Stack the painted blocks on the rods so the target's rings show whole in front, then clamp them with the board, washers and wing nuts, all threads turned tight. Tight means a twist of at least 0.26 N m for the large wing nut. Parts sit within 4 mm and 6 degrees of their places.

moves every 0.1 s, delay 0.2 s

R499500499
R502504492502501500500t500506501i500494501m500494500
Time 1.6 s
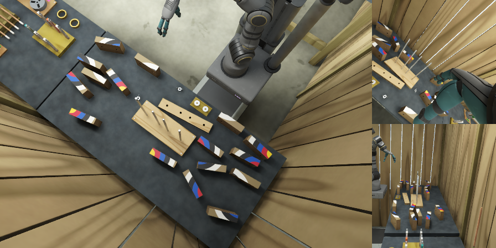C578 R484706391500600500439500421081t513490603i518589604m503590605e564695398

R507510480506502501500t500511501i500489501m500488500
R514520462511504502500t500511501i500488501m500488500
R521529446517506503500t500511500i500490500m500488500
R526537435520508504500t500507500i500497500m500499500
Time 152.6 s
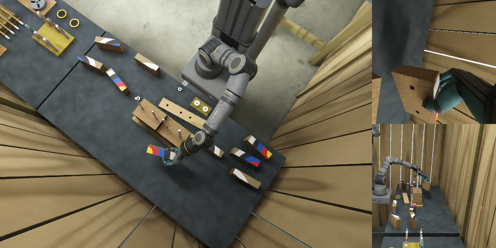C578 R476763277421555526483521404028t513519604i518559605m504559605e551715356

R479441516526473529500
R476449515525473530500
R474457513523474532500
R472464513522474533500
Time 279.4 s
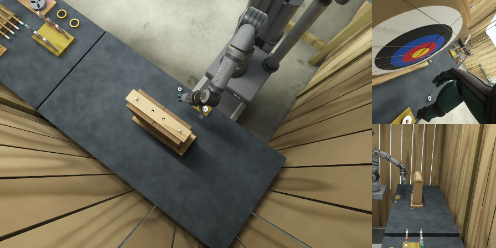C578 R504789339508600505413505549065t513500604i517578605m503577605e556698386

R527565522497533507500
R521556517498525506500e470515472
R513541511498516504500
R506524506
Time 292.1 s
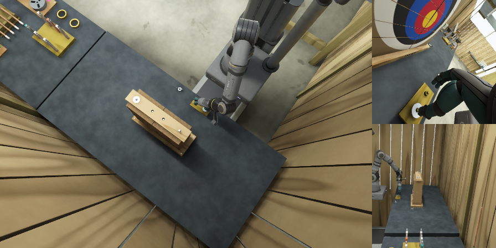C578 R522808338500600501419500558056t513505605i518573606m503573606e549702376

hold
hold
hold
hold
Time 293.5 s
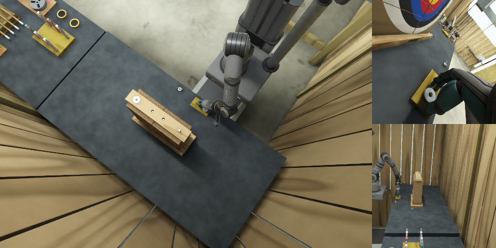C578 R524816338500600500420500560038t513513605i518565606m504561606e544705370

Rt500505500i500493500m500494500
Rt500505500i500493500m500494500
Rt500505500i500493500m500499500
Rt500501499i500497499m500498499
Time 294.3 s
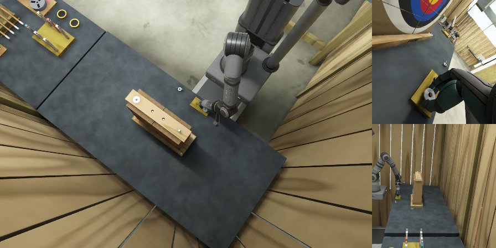C578 R524816338500600500420500560024t513519604i518556606m503555606e544705370

R497477497501499500500t501514497i500490497
R494468494501498500500
R488454487502496500500
R482441480502494501500
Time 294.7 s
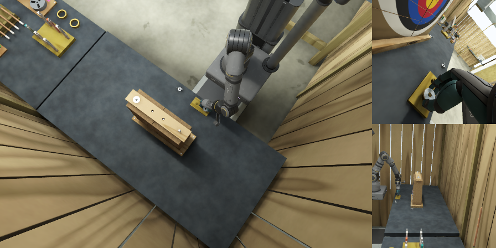C578 R524811338500600500420500560023t513519604i518555606m503553605e548703374

R477433474503492501500
R476429471503491501500
R475428471503491501500t501517496
R476427472502490500500t502519495i499489497m501494498
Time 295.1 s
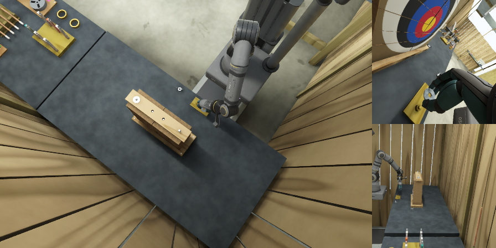C578 R519794332499600502416498555023t513519604i518555605m503553605e554700381

R476426473501490500500
R475426474500489500500
R474426475499489501500
R472427475499488501500
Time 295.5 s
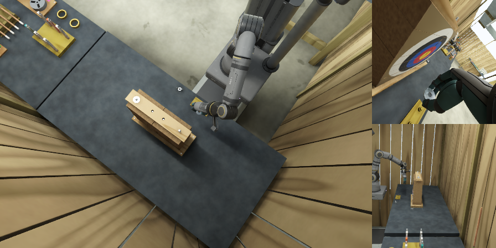C578 R511771323499600504411497545022t513519604i518555606m504554605e556699383

R469430473499487501500
R466434469499486501500
R464443459498484500500
R465454451498483499500e463519466
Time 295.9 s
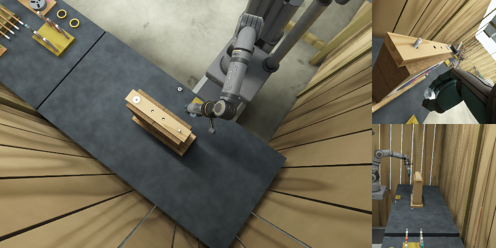C578 R503749315498600503406497534022t513519604i518555606m504554605e553700381

R470475452498484498500
R478493459498487497500
R486504474
hold
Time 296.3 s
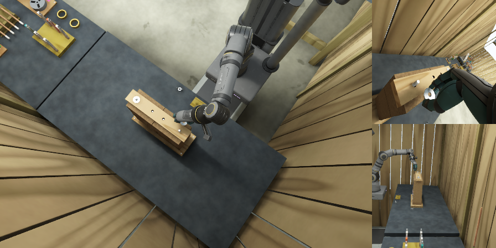C578 R492735300499600501401499515022t513519604i518555606m504554605e542705371

hold
R499501498
hold
hold
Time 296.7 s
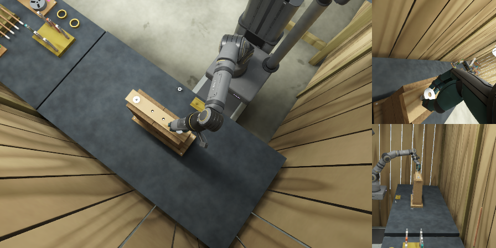C578 R491736296500600500401500512022t513519604i518555606m504554605e540707368

R499501501
R499502501
R499503501
R499503501
hold
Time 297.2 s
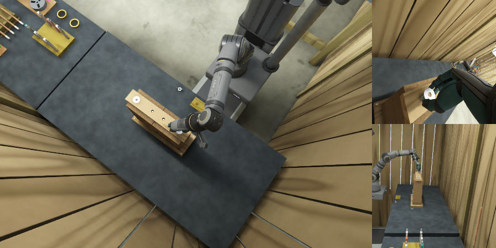C578 R491737296500600500401500512022t513519604i518555606m504554605e540707369

hold
hold
hold
R499501500
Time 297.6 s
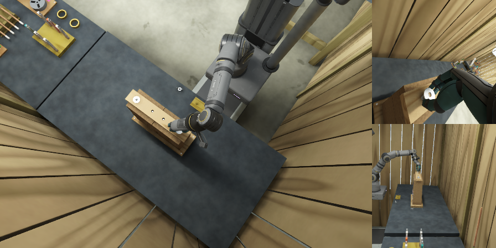C578 R491738296500600500401500512022t513519604i518555606m504554605e540707369

hold
R499502500
R499503500
R500504501
R500505501
R500505501
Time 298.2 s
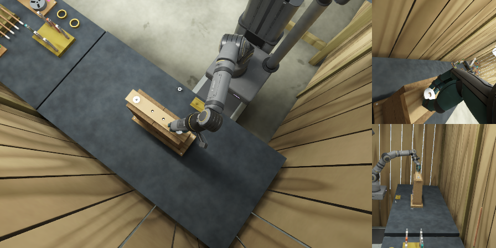C578 R491738296500600500401500512022t513519604i518555606m504554605e540707369

R499506500
R499506500
hold
R499503500
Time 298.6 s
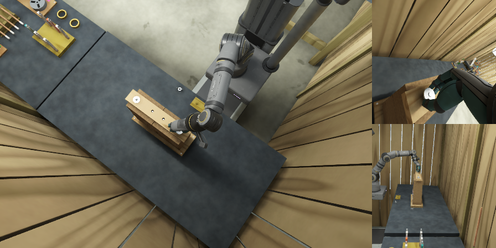C578 R491740296500600500401500512022t513519604i518555606m504554605e541707369

R499502500
R499502500
hold
hold
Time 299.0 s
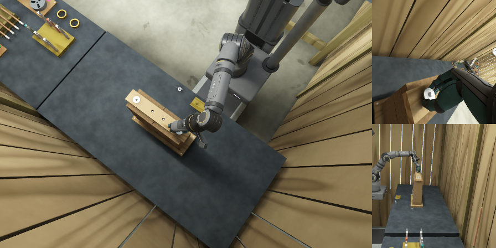C578 R491741296500600500401500512022t513519604i518555606m504554605e541707369

hold
Rt501514497i500491497m500496499
Rt500505499i500497499m500499499
Rt500499500i500501500m500501500
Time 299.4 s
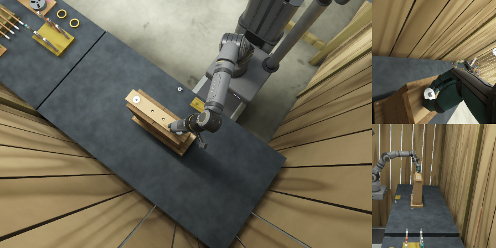C578 R491742296500600500401500512023t513519604i518555606m504554606e541707370

Rt500499500i500501500m500501500
Rt500498500i500502500m500502500
Rt500498500i500502500m500502500
Rt500495500i500507500m500507500
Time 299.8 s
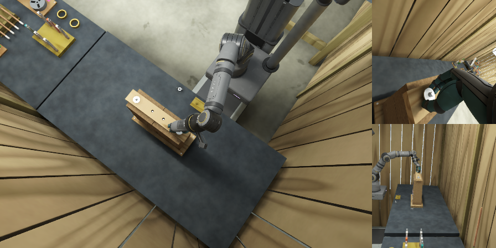C578 R491742296500600500401500512027t513517605i518557606m504556606e541707369

Rt500491500i500511500m500512500
Rt500493500
Rt500497500
hold
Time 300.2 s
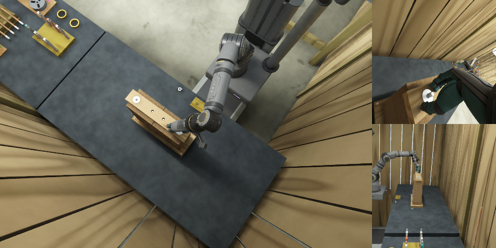C578 R491742296500600500401500512045t513510605i518567606m504567606e541707369

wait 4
R500497501
R500493501
R500486501
R500481502
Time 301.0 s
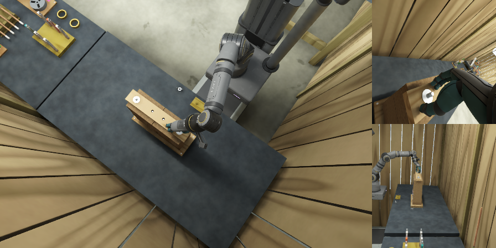C578 R491741296500600500401500512046t513510605i518569606m504568606e541707370

R500480513499505500500
R501484529499511499500
R502499549498520499500
R502518565498528498500
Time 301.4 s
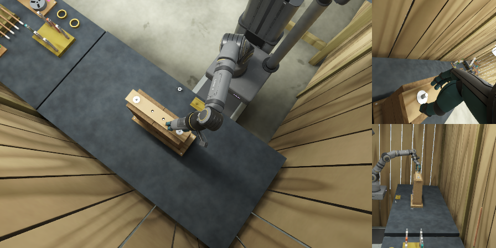C578 R491736299500600499401500516046t513510605i518569606m504568606e542706371

R501537571498534498500
R500551572498536498500
R500560568498536499500
R501565565499535499500
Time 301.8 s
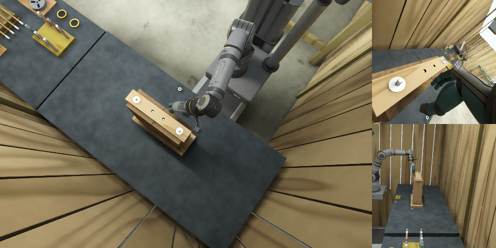C578 R492746321501600496413503550046t513510605i518569606m504568606e550700381

R502567563499534499500
R502568561499533499500
R502570559499533499500
R501571557499533499500
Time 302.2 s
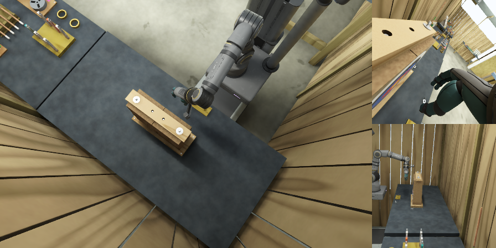C578 R492767341500600494437505577046t513510605i518569606m504568606e555699386

R499573554501533499500
R497575551502533498500
R494578545504533498500
R492578539505532498500e442521482
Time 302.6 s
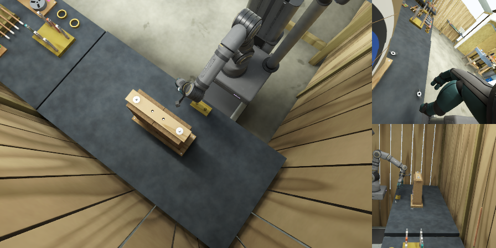C578 R492786356499600494464505593046t513510605i518569606m504568606e550699385

R492570529505526499500
R494557519504519499500
R496537510
R498519505501505500500
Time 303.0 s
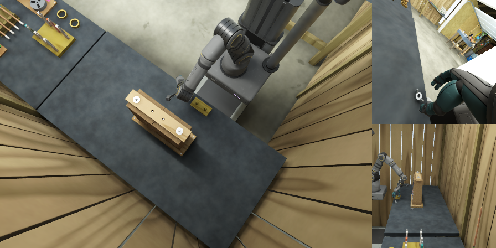C578 R490809366500600499493501600046t513510605i518569606m504568606e533706380

hold
hold
hold
R500507499t500504500i500497500m500497500
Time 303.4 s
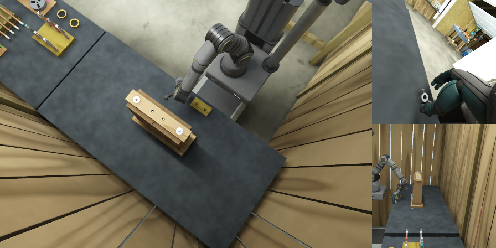C578 R489814368500600500498500600046t513510605i518569606m504568606e529709378

R500514499t500507500i500495500m500494500
R500518499
R499515500t500505500i500495500m500494500
R500510500t500504500i500494500m500494500
Rt500504500i500494500m500494500
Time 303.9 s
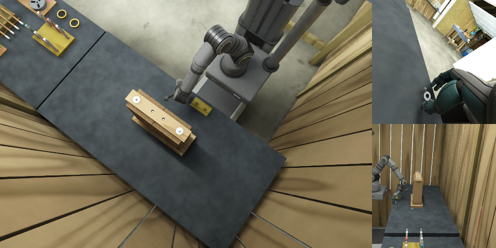C578 R489818367500600500498500600035t513516605i518564606m504563606e527711377

Rt499504500i500494500m500494500
Rt499504500i500494500m500494500
Rt500505500i500494500m500494500
Rt500505500i500494500m500494500
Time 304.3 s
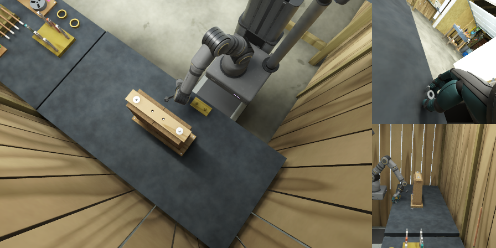C578 R489819367500600500498500600024t513520605i518557606m504556606e526711376

Rt500505500i500493500m500494500
Rt500505500i500493500m500494500
Rt500503499i499497499m500498499
R499499500t501510497i499495497m500497498
